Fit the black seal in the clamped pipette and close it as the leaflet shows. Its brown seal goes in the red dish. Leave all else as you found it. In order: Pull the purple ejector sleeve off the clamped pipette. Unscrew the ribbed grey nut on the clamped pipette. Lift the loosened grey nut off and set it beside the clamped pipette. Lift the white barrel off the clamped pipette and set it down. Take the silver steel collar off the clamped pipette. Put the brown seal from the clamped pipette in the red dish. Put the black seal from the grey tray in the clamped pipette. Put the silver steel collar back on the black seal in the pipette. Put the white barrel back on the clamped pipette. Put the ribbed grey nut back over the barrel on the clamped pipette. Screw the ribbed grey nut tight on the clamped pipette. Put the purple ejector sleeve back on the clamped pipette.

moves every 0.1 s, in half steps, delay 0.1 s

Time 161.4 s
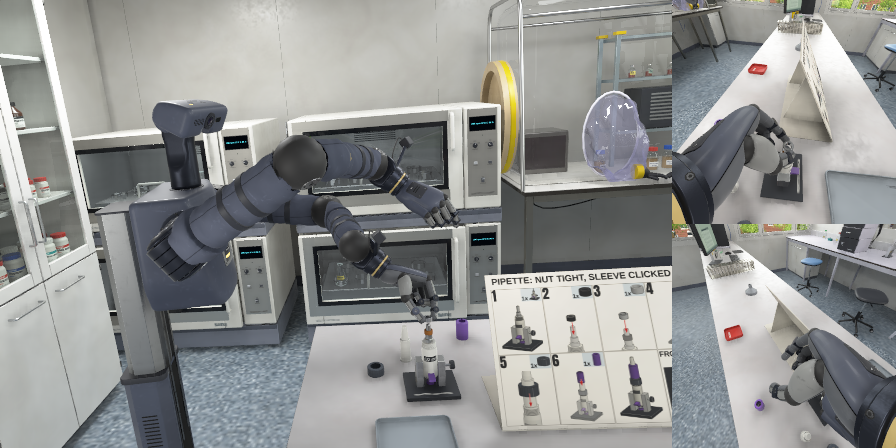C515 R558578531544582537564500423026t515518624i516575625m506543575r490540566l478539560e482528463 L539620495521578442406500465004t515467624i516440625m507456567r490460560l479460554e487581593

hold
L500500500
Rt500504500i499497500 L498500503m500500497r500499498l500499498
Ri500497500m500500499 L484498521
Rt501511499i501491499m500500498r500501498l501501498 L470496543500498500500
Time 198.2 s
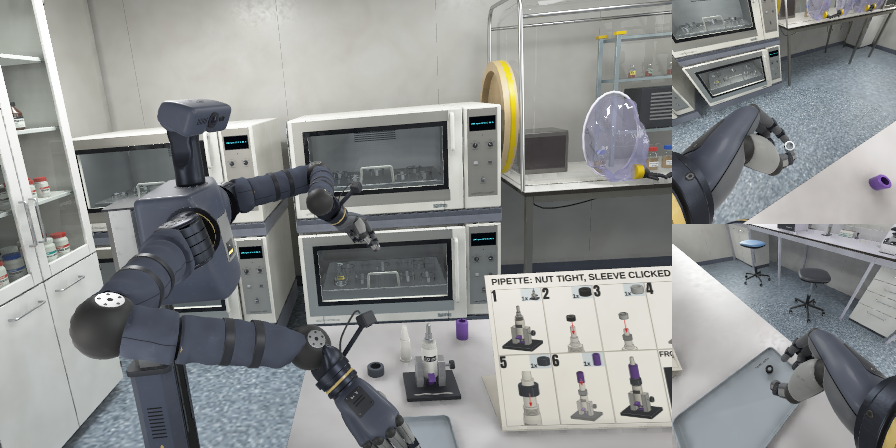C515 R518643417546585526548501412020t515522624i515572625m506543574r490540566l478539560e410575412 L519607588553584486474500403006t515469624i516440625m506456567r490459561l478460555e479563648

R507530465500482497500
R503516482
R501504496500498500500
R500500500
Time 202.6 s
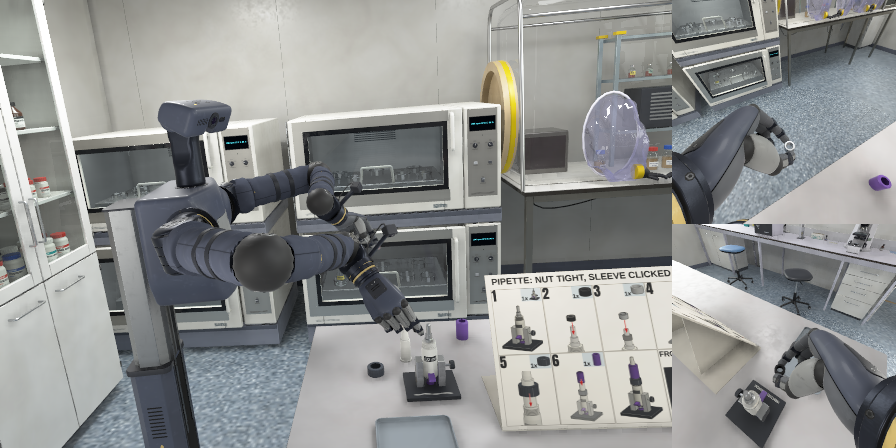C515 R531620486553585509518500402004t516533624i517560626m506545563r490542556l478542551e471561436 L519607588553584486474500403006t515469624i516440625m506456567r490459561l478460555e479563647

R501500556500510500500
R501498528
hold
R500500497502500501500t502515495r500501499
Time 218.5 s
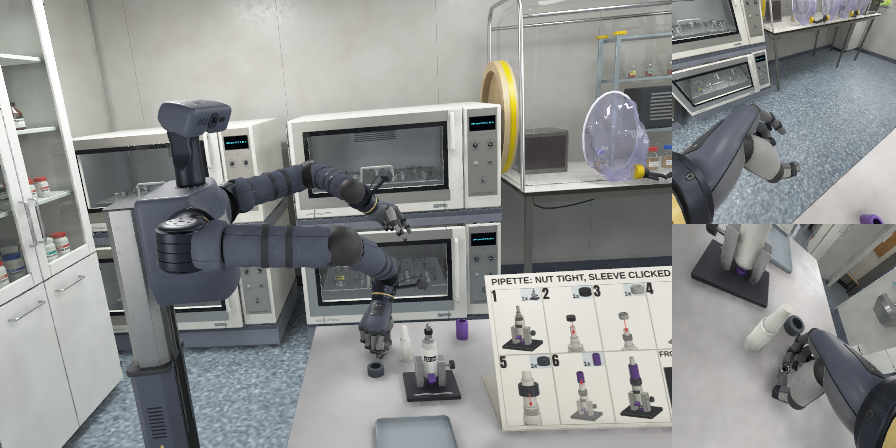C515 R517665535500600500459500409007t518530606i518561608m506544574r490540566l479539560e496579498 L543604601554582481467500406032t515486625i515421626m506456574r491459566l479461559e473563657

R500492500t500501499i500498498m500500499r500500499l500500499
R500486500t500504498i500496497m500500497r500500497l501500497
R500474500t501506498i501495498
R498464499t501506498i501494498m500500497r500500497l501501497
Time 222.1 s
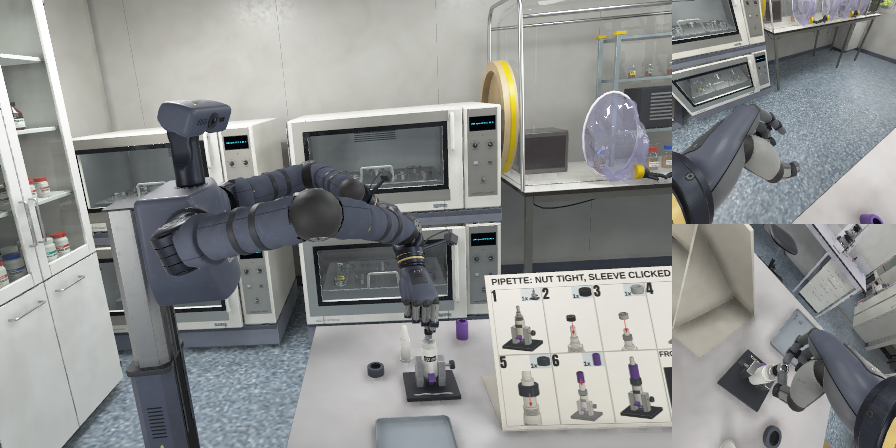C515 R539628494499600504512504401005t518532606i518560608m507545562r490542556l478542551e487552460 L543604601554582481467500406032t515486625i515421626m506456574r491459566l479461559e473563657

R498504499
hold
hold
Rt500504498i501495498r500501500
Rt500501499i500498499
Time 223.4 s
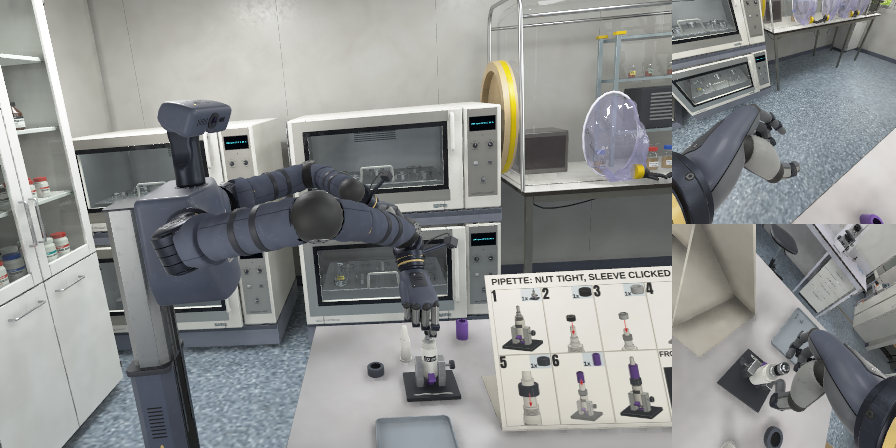C515 R539629493499600504512504401024t517519607i516574608m507543568r490541560l478540553e487552460 L543604601554582481467500406032t515486625i515421626m506456574r491459566l479461559e473563657

R500496500m500500505
R500476500r500500502l500500502
R499454502
R491444506
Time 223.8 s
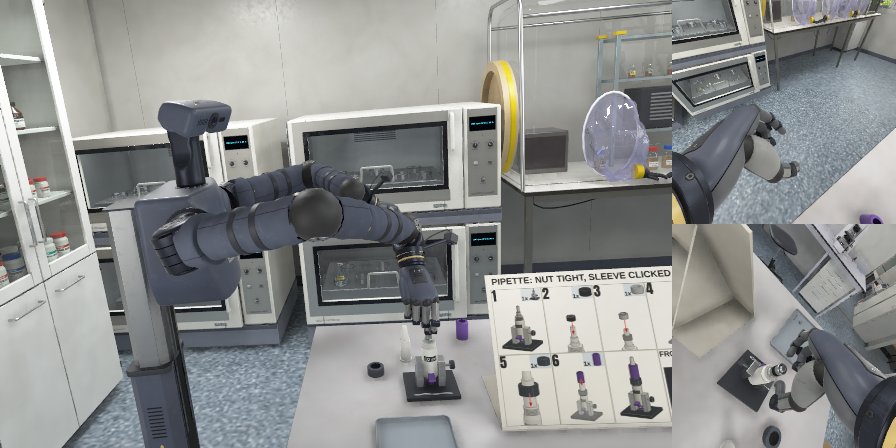C515 R539624494499600504512504401026t517519607i516576607m507543574r490540565l479539558e486550460 L543604601554582481467500406032t515486625i515421626m506456574r491459566l479461559e473563657

R479446511501498496500r500500501l500500502e484466491
R453468525503494490500e482470484
R430492540504492485500e483480482
R428510548506490479500
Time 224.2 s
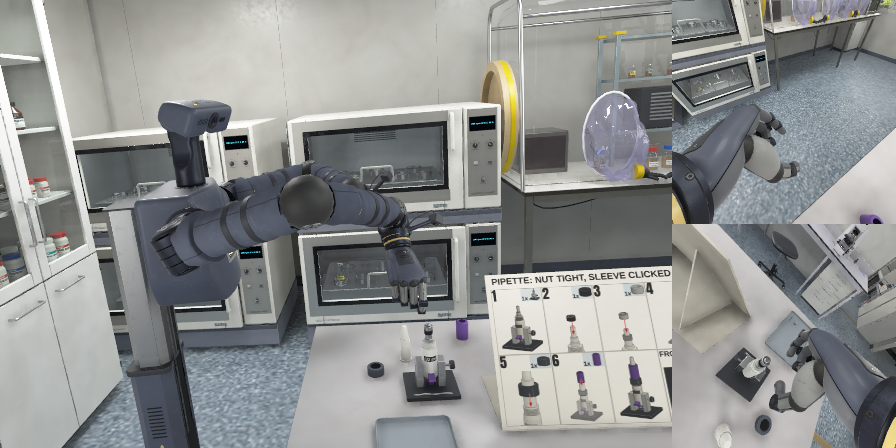C515 R530617499506600506516504401026t517519607i516576607m507543574r490540566l478539559e483544457 L543604601554582481467500406032t515486625i515421626m506456574r491459566l479461559e473563657

R439524547505488476500
R456532542507486475500
R469538537506486472500
R479542534506484472500
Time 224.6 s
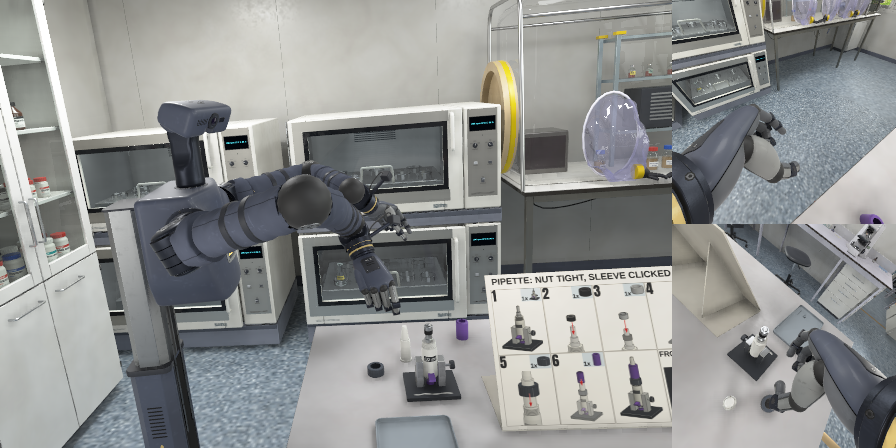C515 R520624509526596511527504404026t517519607i516576607m507543574r490540566l478539560e484546458 L543604601554582481467500406032t515486625i515421626m506456574r491459566l479461559e473563657

R483544535506484472500
R483546535508484473500
R485544534508486473500
R487536528507488478500
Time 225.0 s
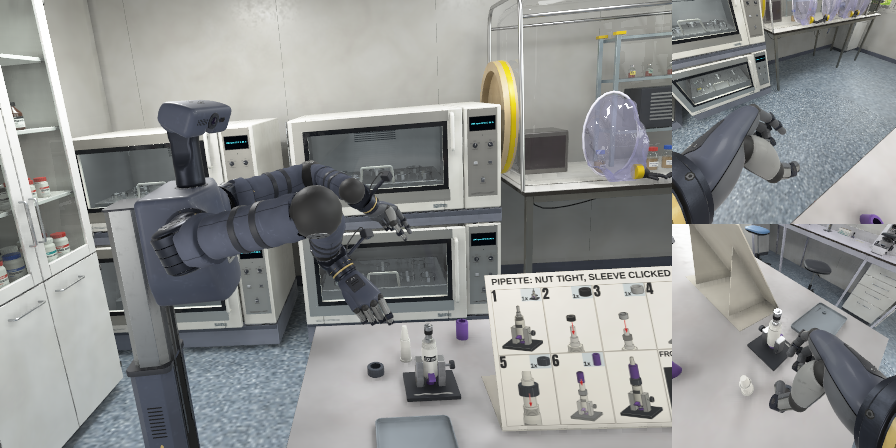C515 R517632516541589519538502407026t517519607i516576607m507543574r490540566l478539560e487550461 L543604601554582481467500406032t515486625i515421626m506456574r491459566l479461559e473563657

R490526520505492484500
R494514511502496491500
hold
hold
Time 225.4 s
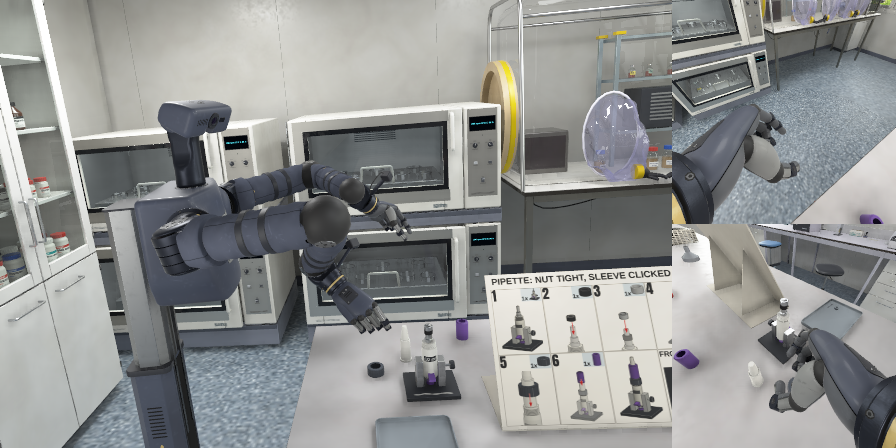C515 R516637520549584523543500410026t517519607i516576607m507543574r490540566l478539560e490556466 L543604601554582481467500406032t515486625i515421626m506456574r491459566l479461559e473563657

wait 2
Ri500500501
Rt500498504i499503506
Rt501491512i498512514
Rt500480516i499523515
Rt499474512i500524509
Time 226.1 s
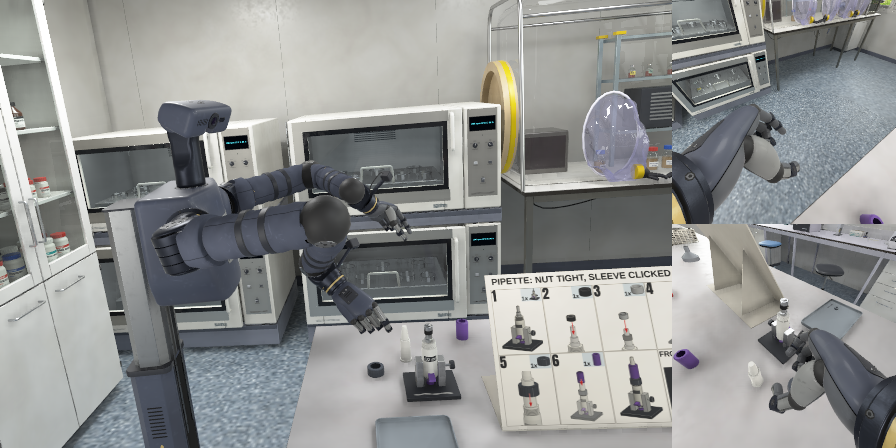C515 R516637520549584523543500410043t517509619i514590622m507543574r490540566l478539560e490556466 L543604601554582481467500406032t515486625i515421626m506456574r491459566l479461559e473563657

Rt501479504
Rt499489499i501506499
hold
hold
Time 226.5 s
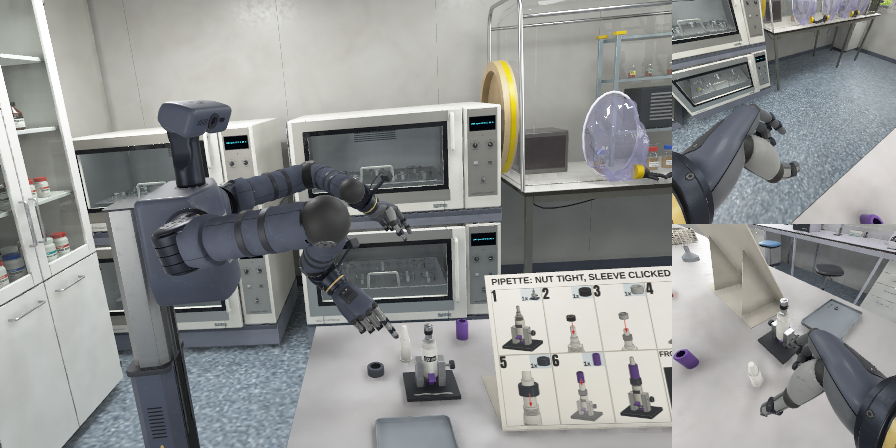C515 R516637520549584523543500410069t516489623i515603625m507543574r490540566l478539560e490556466 L543604601554582481467500406032t515486625i515421626m506456574r491459566l479461559e473563657

Rt499499500
Rt499501501i500499500
R508512503t500516502i500491501
R520532507t500517501i500490500
R529546512t500512501
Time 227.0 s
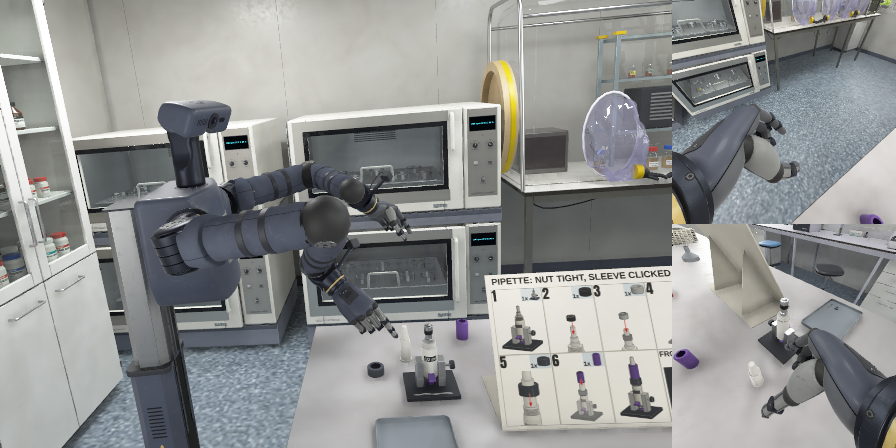C515 R517638520549584523543500410064t515491624i515596626m507543574r490540566l478539560e490557467 L543604601554582481467500406032t515486625i515421626m506456574r491459566l479461559e473563657

R534550515i500498498
R532546514t500503498i500493499
R529538512t500508499i500489500
R526528512t500510500i500488500
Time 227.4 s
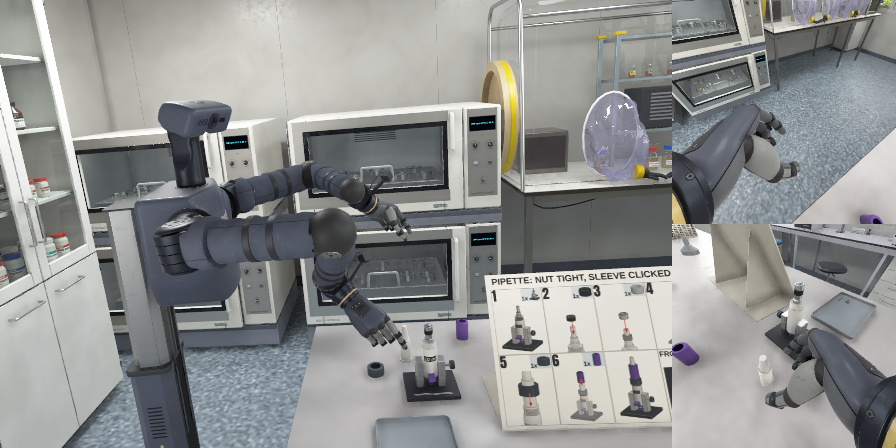C515 R524648523549584523543500409047t515504625i515588625m507543574r490540566l478539560e493564471 L543604601554582481467500406032t515486625i515421626m506456574r491459566l479461559e473563657

R526516512t500511500i500495500e505504519
R517508510t500504500i500495500e504500518
R509502504t500502500e501504506
Rt500502500e500502500
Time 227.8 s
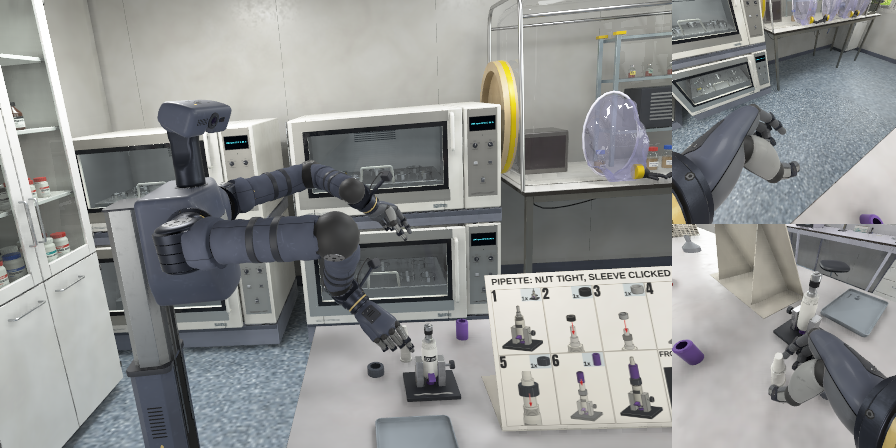C515 R529653526549584523543500410029t515516624i515577626m507543574r490540566l478539560e494567475 L543604601554582481467500406032t515486625i515421626m506456574r491459566l479461559e473564657

Ri500497500r500500499
Rt500501500i500499500r499500500
Rt500505500i500495500
Ri500495500
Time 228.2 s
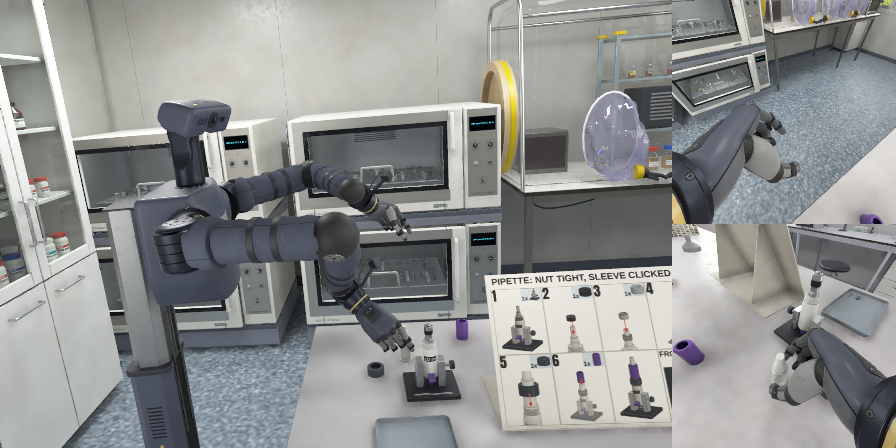C515 R529653525549584523543500410026t515517625i515574626m507543574r490540566l478539560e494566475 L543604601554582481467500406032t515486625i515421626m506456574r491459566l479461559e473563657

Rt500505500i500495500
Rt500505500i500494500r501500500
Rt500505500i500494500
Rt500505500i500494500
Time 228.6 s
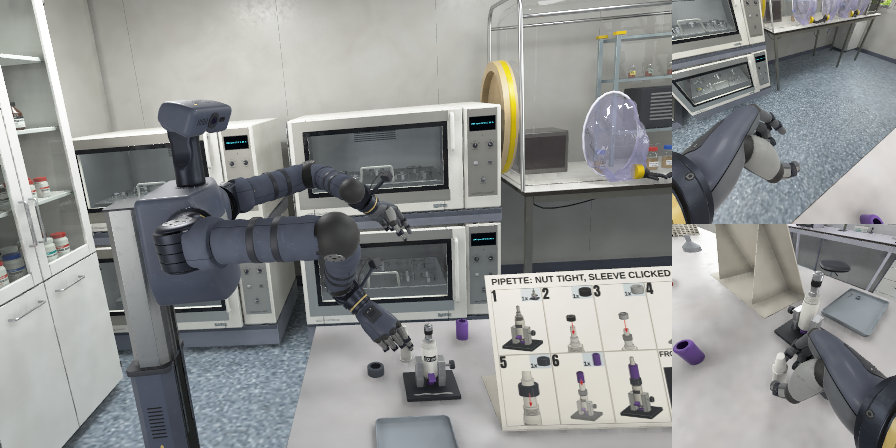C515 R529653526549584523543500410017t515523625i515567626m507543574r490540566l478539560e494566475 L543604601554582481467500406032t515486625i515421626m506456574r491459566l479461559e473563657

Rt500505500i500494500
Rt500505500i500494500
Rt500505499i500494498
Rt501513496i502487495m500500498r500500498l501500498
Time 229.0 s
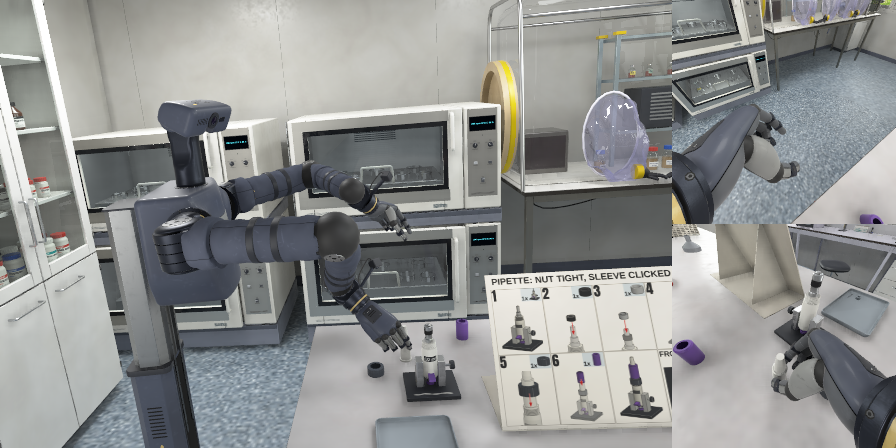C515 R529652525549584523543500410011t515527625i515563626m507543574r490540566l478539560e494566475 L543604601554582481467500406032t515486625i515421626m506456574r491459566l479461559e473563657

Rt502521493i504480492m500500497r500500497
Rt502522492i504480492m500500497l501500497
R499492502t502523493i504479492m500500497r500500497
R497482500t502522493i502479492m500500497r500500497l500500498
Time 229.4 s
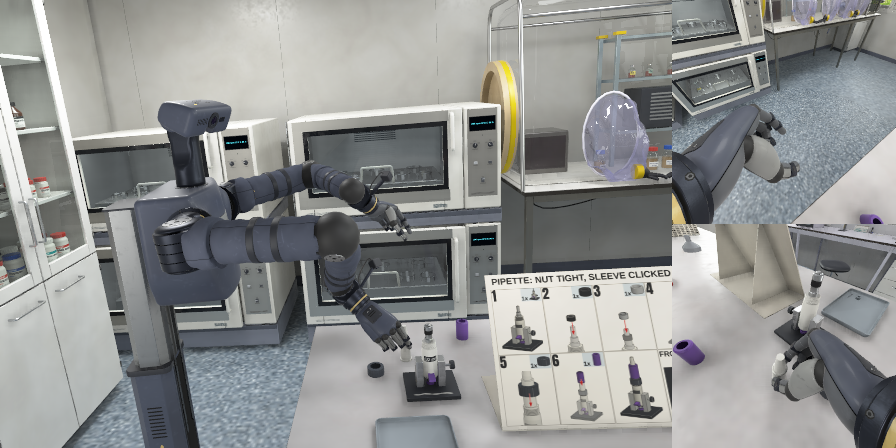C515 R529653525549584523543500410009t515528624i517561625m507543571r490540564l479539557e494566475 L543604601554582481467500406032t515486625i515421626m506456574r491459566l479461559e473563657

R500466497m500500497l500500498
R501450496t504521493m500500497r500500497l500500498
R502432484500504500500
R501422468500508500500m500500497r500500497l500501498
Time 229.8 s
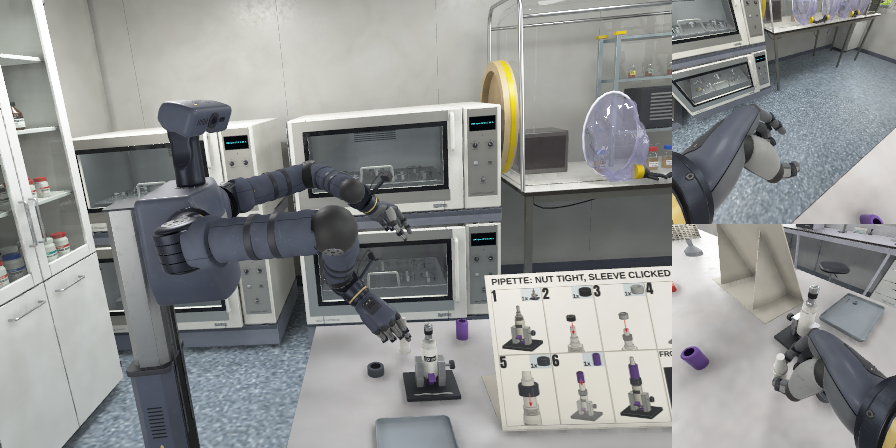C515 R529645525549584523543500410009t515528624i515561625m507544568r491540561l479540555e493562473 L543604601554582481467500406032t515486625i515421626m506456574r491459566l479461559e473563657

R501420456500512500500
R502424444500514500500m500500497r499501498l500501498
R504430435500516500500
R505438431500522500500
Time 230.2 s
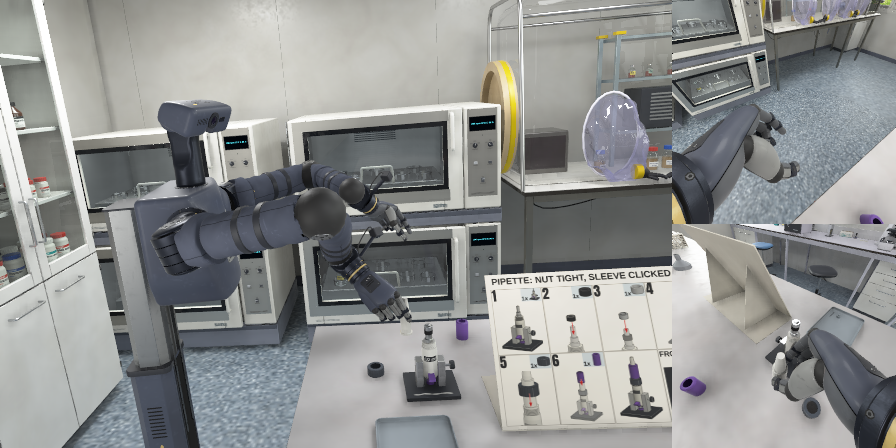C515 R530628516551584519535500406009t516529624i515561625m507544565r490540558l479541553e487551462 L543604601554582481467500406032t515486625i515421626m506456574r491459566l479461559e473563657

R504442428500524500500t502521493m500501499r500501499l500501499e462468454
R504446428500522500500e461472455
R504456438499518502500e466480459
R503468452500514500500r500502499
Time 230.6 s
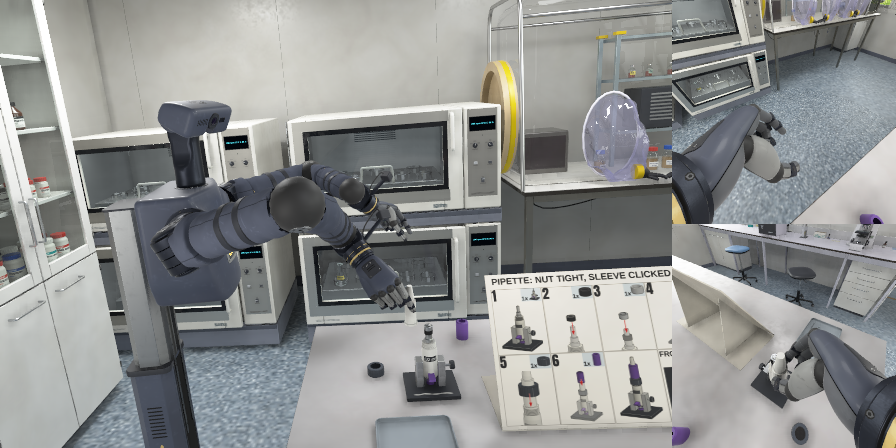C515 R531614498553584510518501402009t516529624i515561625m507545563r490542556l478542551e477543449 L543604601554582481467500406032t515486625i515421626m506456574r491459566l479461559e473563657

R503480470498508499500
hold
R501498498500502500500
hold
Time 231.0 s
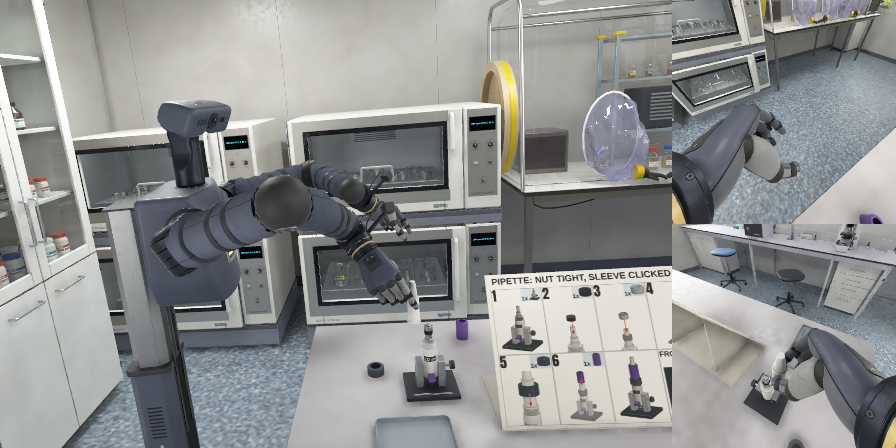C515 R531610492554584507513500401009t516529624i515561625m507545563r490543556l478542551e475542446 L543604600554582481467500406032t515486625i515421626m506456574r491459566l479461559e473563657

hold
R509502502497500500500
R525504504
R534506505497500500500
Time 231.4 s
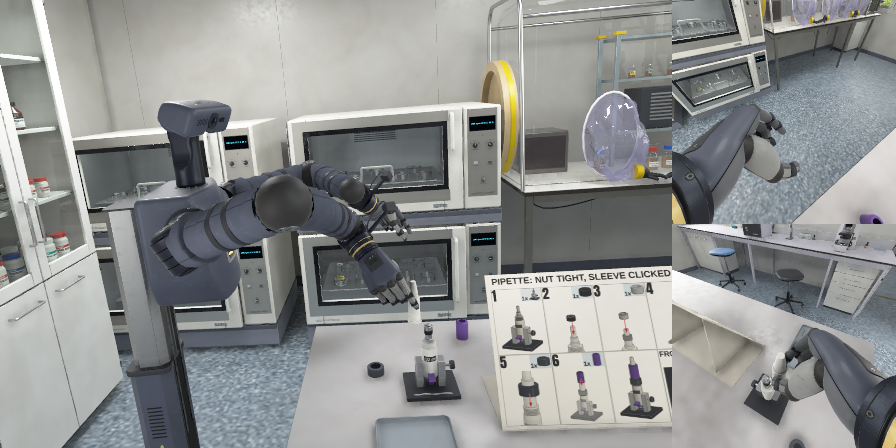C515 R533611492554584506512500401009t516529624i515561625m507545563r490543556l478542551e476543448 L543604600554582481467500406032t515486625i515421626m506456574r491459566l479461559e473563657

R534508505
R522510504
R507512500
R500520500
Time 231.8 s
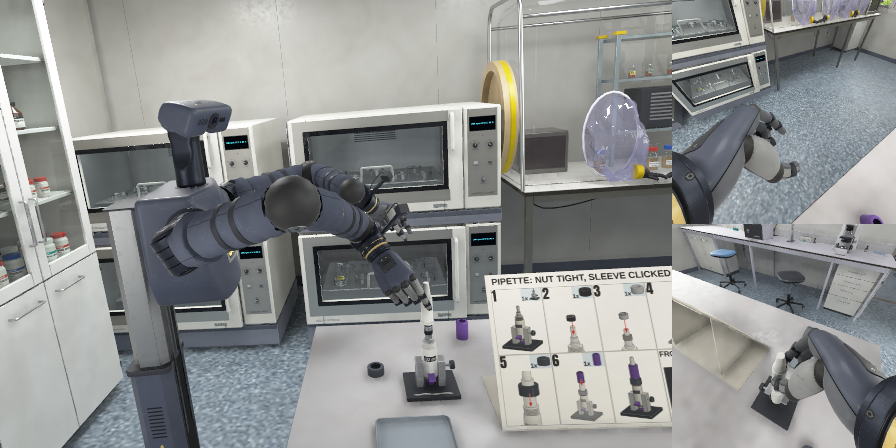C515 R539613493553584505512499401009t516529624i515561625m507545563r490543556l478542551e478544450 L543604601554582481467500406032t515486625i515421626m506456574r491459566l479461559e473563657

R498526499
R500532500t501521493i504478491
R500538500
R500534500
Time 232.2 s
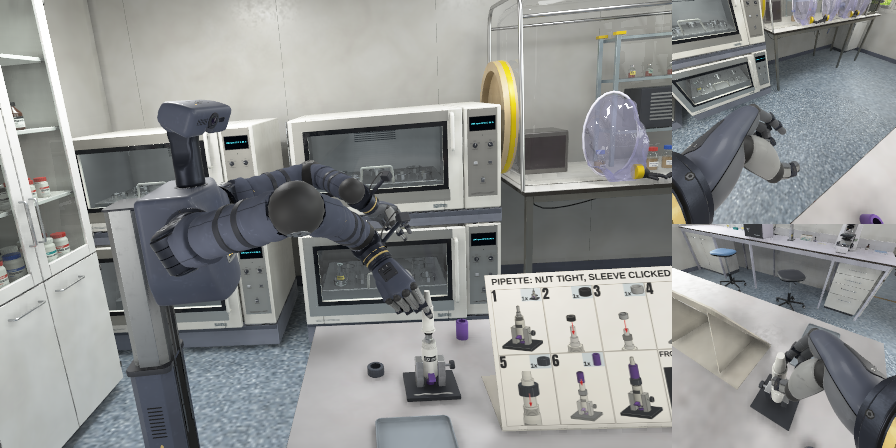C515 R539619493553584505512499401009t515529624i515561625m507545563r490543556l478542551e480548451 L543604601554582481467500406032t515486625i515421626m506456574r491459566l479461559e473563657

R500524500
R497514500
hold
hold
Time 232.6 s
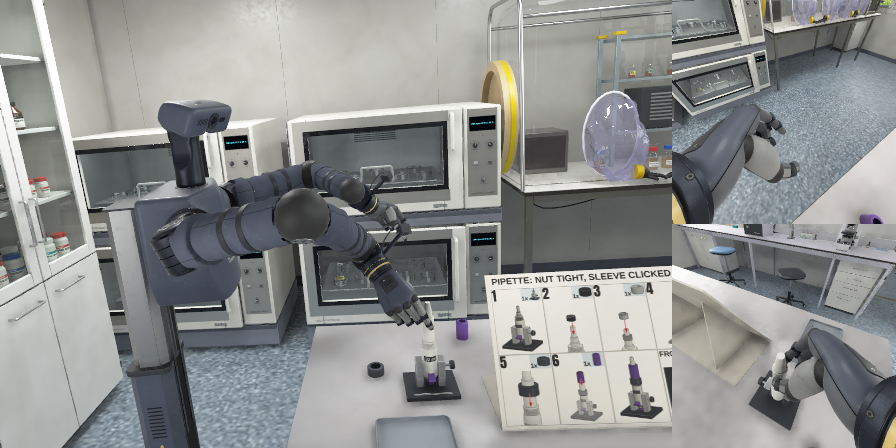C515 R539623493554584505512499401009t515529624i515561625m507545563r490543556l478542551e481550452 L543604601554582481467500406032t515486625i515421626m506456574r491459566l479461559e473563657

hold
hold
hold
Rt500512497i502488496
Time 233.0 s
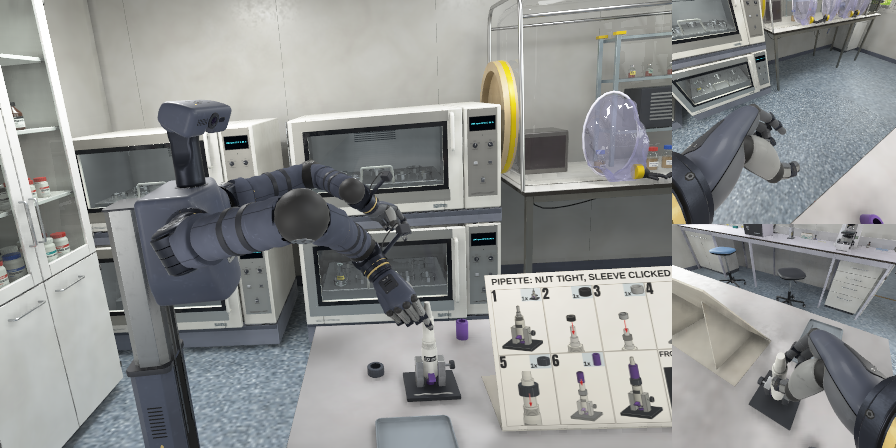C515 R539623493554584505512499401009t515528624i515561625m507545563r490543556l478542551e481550452 L543604601554582481467500406032t515486625i515421626m506456574r491459566l479461559e473563657

Rt500501500i500499500
Rt500499500i500501500
Rt500497500i500502500
Rt500497500i500503500
Rt500493500i500508500m500500502r500499502l500499501
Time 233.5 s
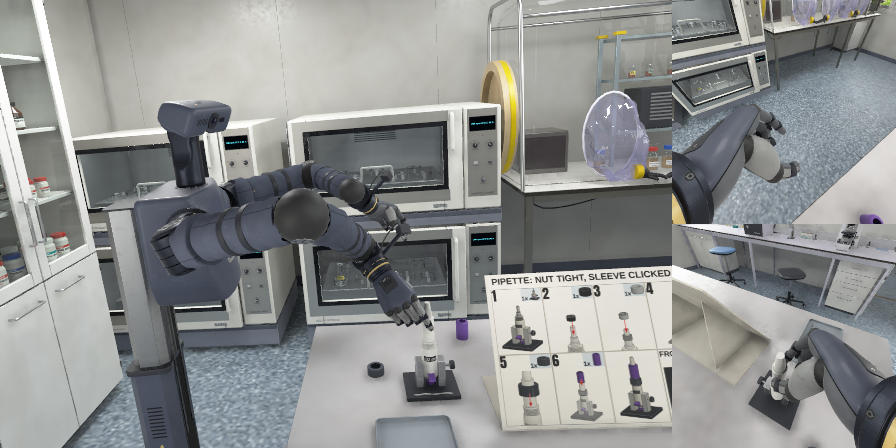C515 R539624493554584505512499401013t515526624i515564626m507545563r490543556l478542551e481550452 L543604601554582481467500406032t515486625i515421626m506456574r491459566l479461559e473563657

Rt500486500i500516500m500499505r500498504l501498503
Ri500515500m500500506r500496505l501498505
Rm499500506r500499506l500500504
Rm499500506r500500504l500499503
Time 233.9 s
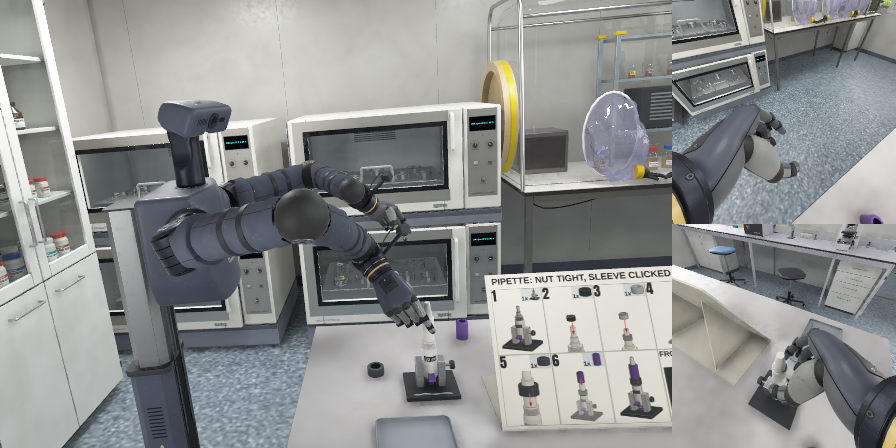C515 R539624493553584505512499401032t515514624i515578626m507544567r490541559l479540554e481550452 L543604601554582481467500406032t515486625i515421626m506456574r491459566l479461559e473563657

Rm500499505r500501503l500500502
Rr500500502
R490496500r500500502l500500502
R467490497e490486493
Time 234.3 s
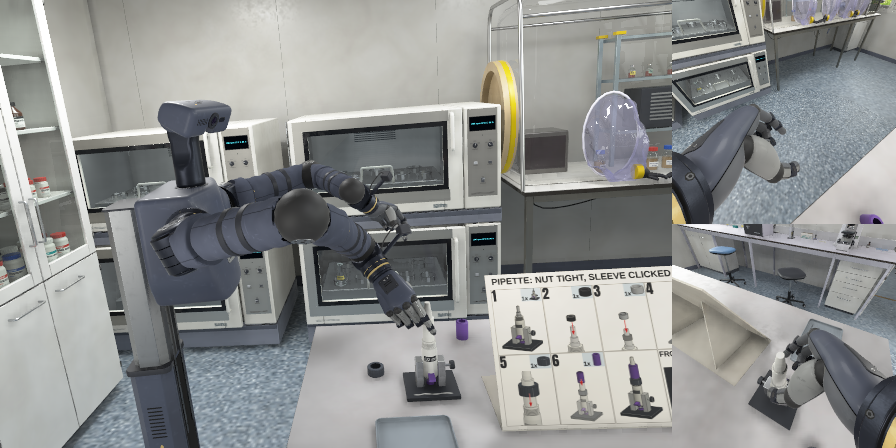C515 R538624493554584505512499401036t515511624i515581626m507543574r490541564l478540558e481549451 L543604601554582481467500406032t515486625i515421626m506456574r491459566l479461559e473563657

R443492499499500502500r500500501
R427506510499500504500l501500501
R423526525500500507500
R425542536499502512500
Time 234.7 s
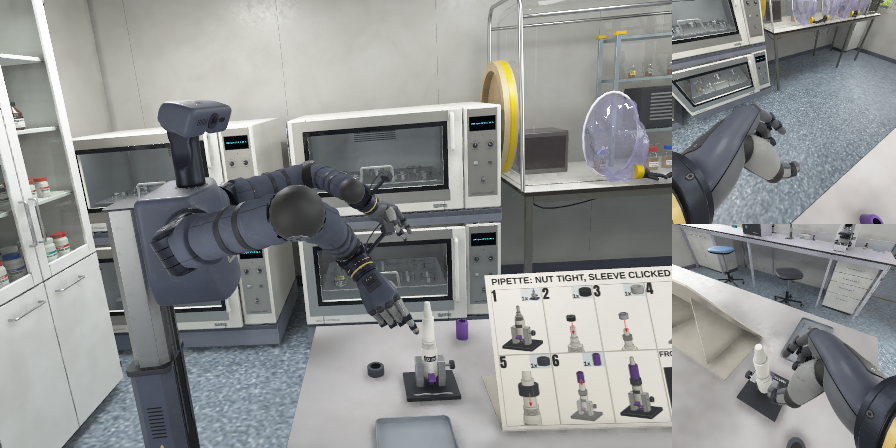C515 R527623494552585505512499401036t515511624i515581626m507543574r490541566l478539559e480548450 L543604601554582481467500406032t515486625i515421626m506456574r491459566l479461559e473563657

R429552541500502513500
R430554542500502513500
R429552541499502512500
R430550540499500512500
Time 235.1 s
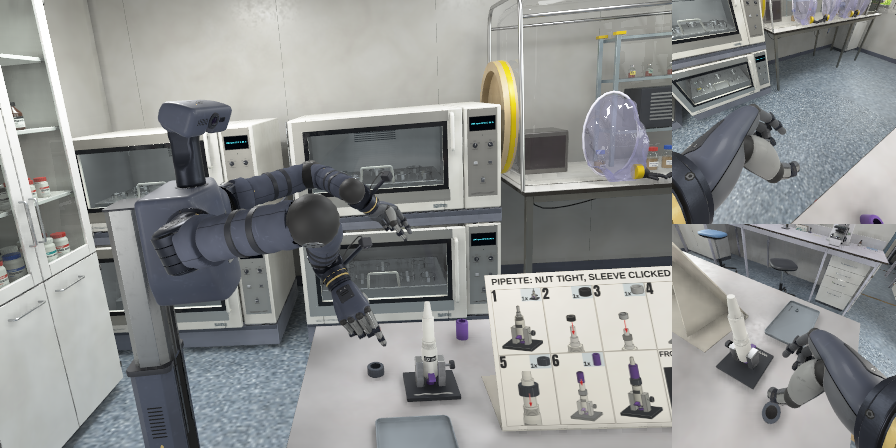C515 R511634503545589505511499401036t515511624i515581626m507543574r490541566l479539559e486554458 L543604601554582481467500406032t515486625i515421626m506456574r491459566l479461559e473563657

R438546536500500510500
R451536528501500508500e518528539
R468522519500500507500
R487510508
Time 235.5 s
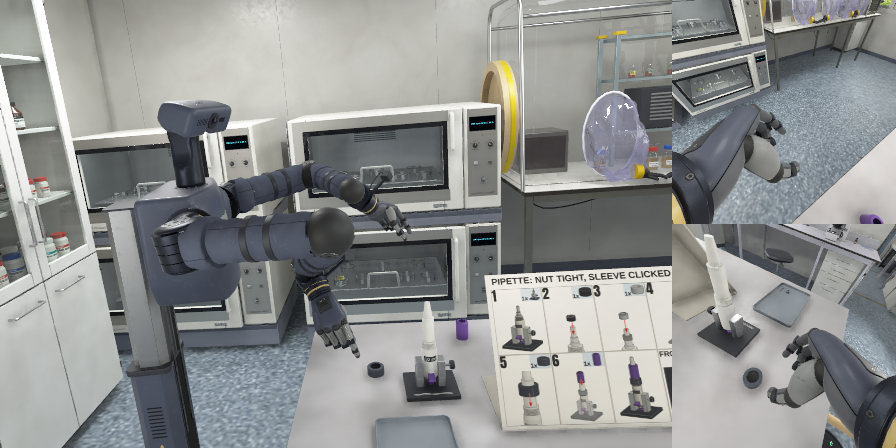C515 R496644511538592504511500401036t515511624i515581626m507543574r490541566l479539559e493563470 L543604601554582481467500406032t515486625i515421626m506456574r491459566l479461559e473563657

hold
hold
hold
Ri500501500m500500501
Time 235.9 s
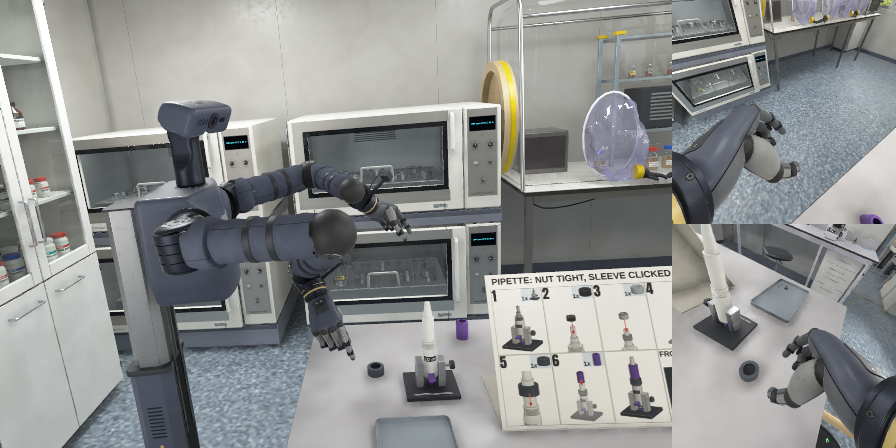C515 R495645511537593504511500401036t515511624i515581626m507543574r490541566l479539559e493564471 L543604601554582481467500406032t515486625i515421626m506456574r491459566l479461559e473563657

Rt500496501i501507501m499501510
Rt500487501i504513501m498508530
Rt500481499i505519499m499534546
Rt500482498i506517498m500555539
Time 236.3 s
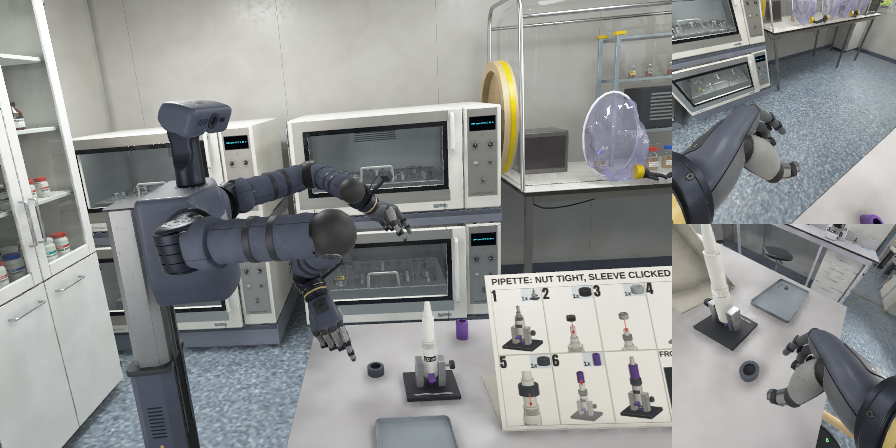C515 R496645511537593504511500401051t515503625i518592627m505546596r490541566l479539559e493564471 L543604601554582481467500406032t515486625i515421626m506456574r491459566l479461559e473563657

Ri505511498m502551520
Rm502532503
Rm501513499
hold
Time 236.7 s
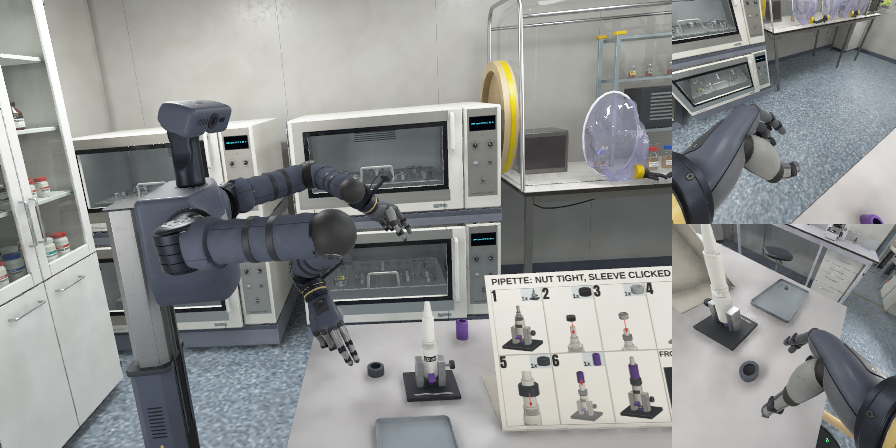C515 R496645511537593504511500401096t515488623i523606624m506603626r490541566l479539559e493564471 L543604601554582481467500406032t515486625i515421626m506456574r491459566l479461559e473563657

R504508501t500507501i500490501m500492500
R519524502t500511501i500485501m500488500
R530538503t500515501i500486501m500488500
R536546505t500512500i500488500m500488500
